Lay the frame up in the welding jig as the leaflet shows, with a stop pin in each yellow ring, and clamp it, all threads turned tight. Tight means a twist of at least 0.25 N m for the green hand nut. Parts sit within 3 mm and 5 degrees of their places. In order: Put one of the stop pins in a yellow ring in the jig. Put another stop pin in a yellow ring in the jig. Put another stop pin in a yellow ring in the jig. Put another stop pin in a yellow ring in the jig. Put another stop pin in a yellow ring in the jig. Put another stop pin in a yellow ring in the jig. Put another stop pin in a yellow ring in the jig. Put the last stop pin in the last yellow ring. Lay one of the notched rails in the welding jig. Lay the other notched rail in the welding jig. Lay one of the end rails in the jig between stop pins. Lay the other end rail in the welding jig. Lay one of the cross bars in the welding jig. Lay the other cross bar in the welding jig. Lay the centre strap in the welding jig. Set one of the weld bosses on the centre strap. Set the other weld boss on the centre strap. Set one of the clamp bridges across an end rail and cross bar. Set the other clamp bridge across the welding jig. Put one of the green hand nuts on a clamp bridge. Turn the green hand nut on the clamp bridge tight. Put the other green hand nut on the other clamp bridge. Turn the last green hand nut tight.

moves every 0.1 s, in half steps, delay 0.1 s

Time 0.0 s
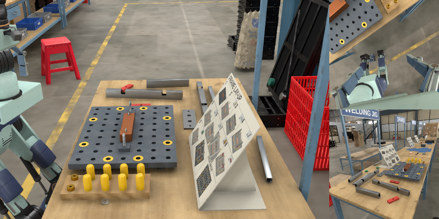C525 R372603531500600500470500405138e325515603

hold
R500496500
R500486500e500486500
R500470500e500468500
R500458500e500458500
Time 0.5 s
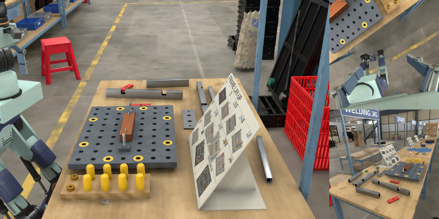C525 R372600531500600500470500405138e325512603

R500450500e499458502
R500452500e499460502
R500458500e500460500
R500458500e500460500
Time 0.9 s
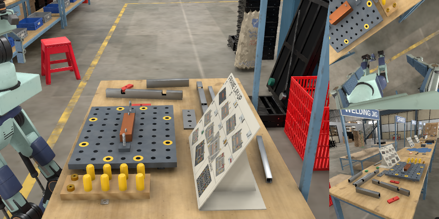C525 R372591531500600500470500405138e325505603

R500462500e501460498
R500460500e500460500
R500462500e500460500
R500462500e500460500
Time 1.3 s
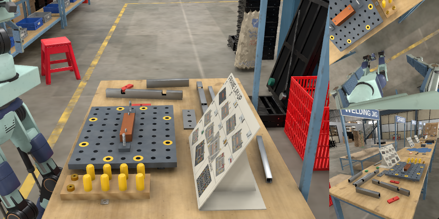C525 R372582530500600500470500405138e325497603

R500462500e500460500
R500460500e500460500
R500466500e501460498
R500478500e501464498
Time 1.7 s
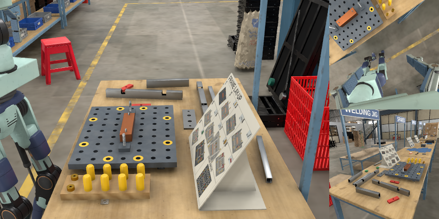C525 R372572530500600500470500405138e325486603

hold
hold
R500500500
hold
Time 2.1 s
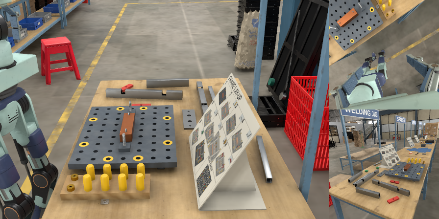C525 R372572531500600500470500405138e325483603

hold
B501499502
B505494513
B512487530
B520480546
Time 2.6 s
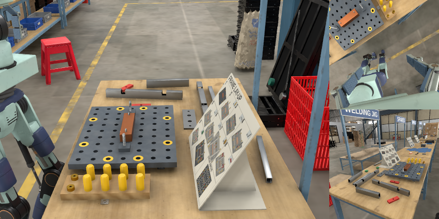C525 R376571530500600500474500403138e326483600

B525475557
B527473563
B526474561
B523477553
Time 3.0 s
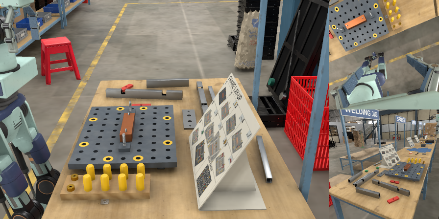C525 R397571526500600500492500400138e335483586

B517482541
B509490524
hold
hold
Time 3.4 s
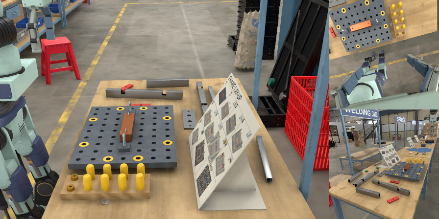C525 R407572526499600500500500400138e340483581

hold
hold
hold
hold
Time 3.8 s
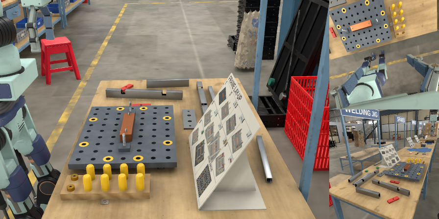C525 R406571526500600500500500400138e339483581

R504488498500500500460
R515478493500500500460
R541476480500500500460
R569480463500500500460
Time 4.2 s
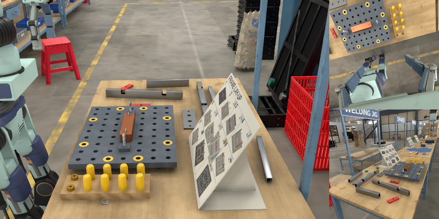C525 R410567524500600500500500400118e343483580

R593486450500500500460
R606492445500500500460
R612496441500500500460
R613500439498500499462
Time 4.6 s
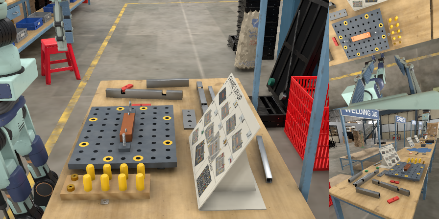C525 R432565513499600500500500400060e367486570

R612508441
R609518442
R602540444
R594562449
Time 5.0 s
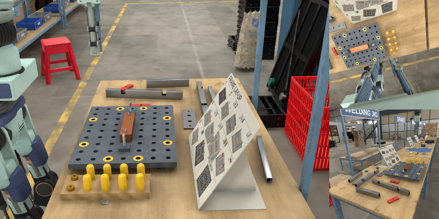C525 R453568502499600500500500400037e385494561

R581584457499502497500
R568600465
R552610470
R540616477
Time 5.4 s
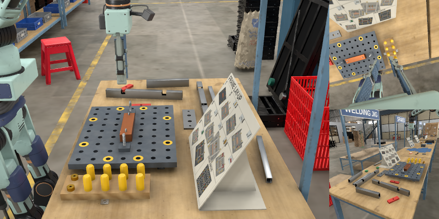C525 R470587493499600500500500400037e402509551

R531620483
R525624485
R517624490
R512626494
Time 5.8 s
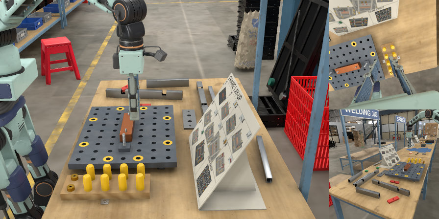C525 R477617489499600500500500400037e412524544

R508624496
R505618496
R504596498
R500572500
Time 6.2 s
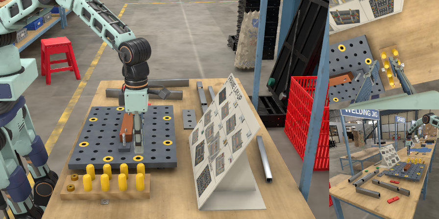C525 R478642488499600500500500400037e417536541

R500542500
R500520500
hold
hold
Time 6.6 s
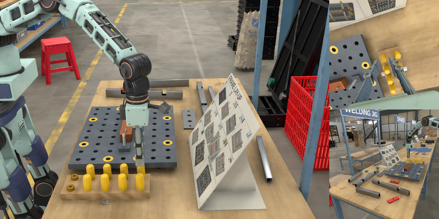C525 R478648488500600500500500400037e418538540

hold
R499512502
R499524504500498500500
R499540504
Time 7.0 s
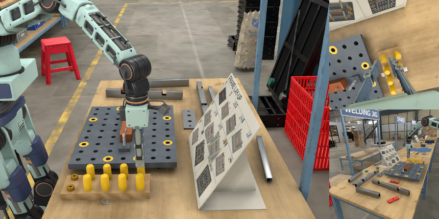C525 R478650489500600499500499400037e419539540

R500544500
R501536498
R500518500500500500475
R500506500
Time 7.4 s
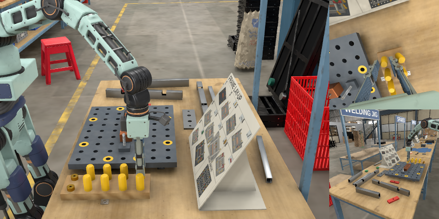C525 R478658489500600500501500400034e420544539

R500502500
hold
hold
hold
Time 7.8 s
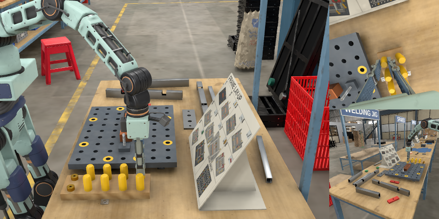C525 R478658489500600500501500400023e420544539

R500498500
R500488500
R501474503
R501452513
R498436530
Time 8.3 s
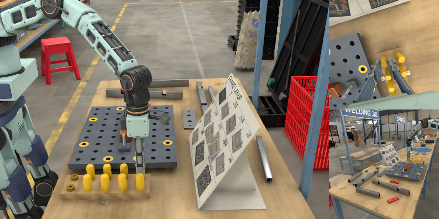C525 R478655489500600499501499400023e419540540

R499440568
R496454597e495432567
R496470614
R495480616
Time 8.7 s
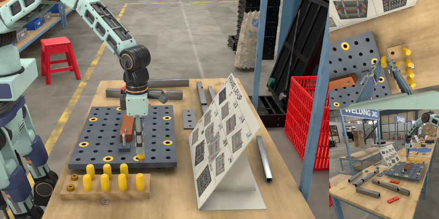C525 R478643505500600499501499400023e417525553

R497488617
R497492617
R496496619
R496498619
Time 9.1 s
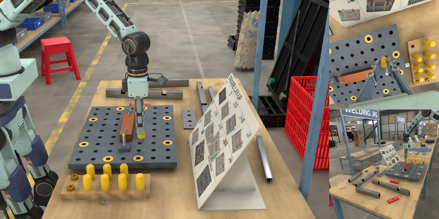C525 R477641528500600499501499400023e415518564

R497498617
R497498617
R497498617
R497498617
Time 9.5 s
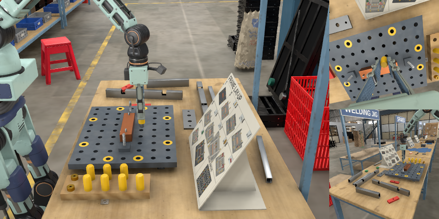C525 R476641557500600499501499400023e413512580

R496500619
R497502617e492498565
R498502615
R496504614
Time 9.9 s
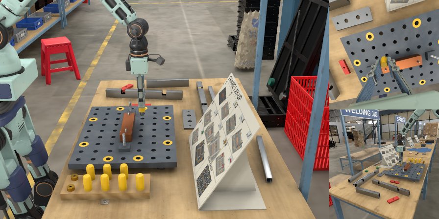C525 R475641580500600499501499400023e411511591

R497508613
R497512603
R496520580
R496526551
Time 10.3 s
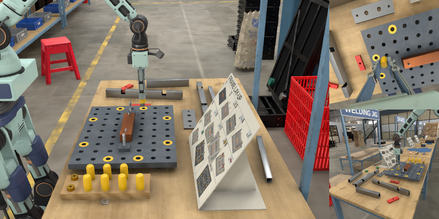C525 R475643604500600499501499400023e410513603

R501522523
R501512506
hold
R499500497
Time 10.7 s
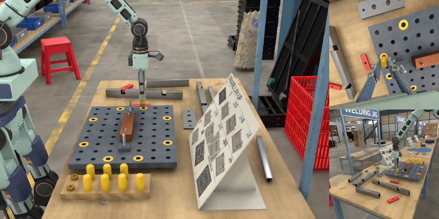C525 R474648611500600500501500400023e411516607

hold
hold
R500498500
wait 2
R500500500
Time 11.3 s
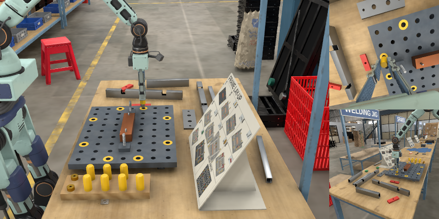C525 R474648611500600500501500400023e411516607

R500506500
R500510500
R502510501
R502510501
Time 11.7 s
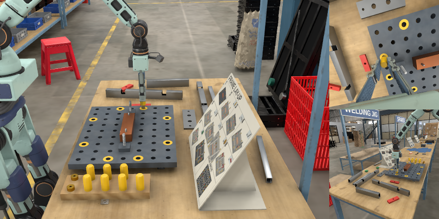C525 R475650611500600500501500400023e412517607

R500510500
R500510500
R500510500
R500510500
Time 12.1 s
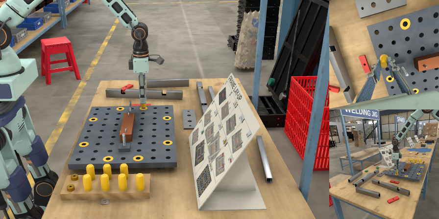C525 R475652611500600500501500400023e413519607

R500510500
R500510500
R500508500
R500498500
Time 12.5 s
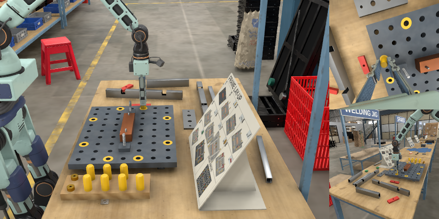C525 R475654611500600500501500400023e414520607

hold
hold
hold
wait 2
R500500500500500500514
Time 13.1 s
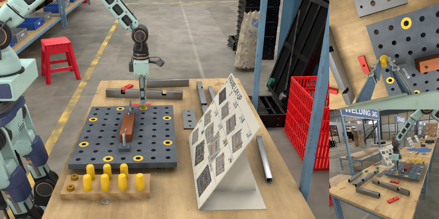C525 R475654611500600500501500400023e414520607

hold
hold
hold
hold
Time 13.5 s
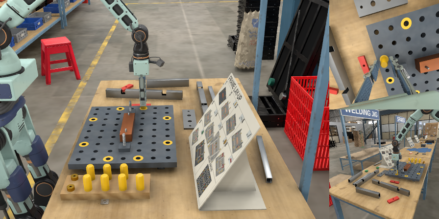C525 R475654611500600500501500400037e414520607

R500490500
R500476500
R499450494
R497428483
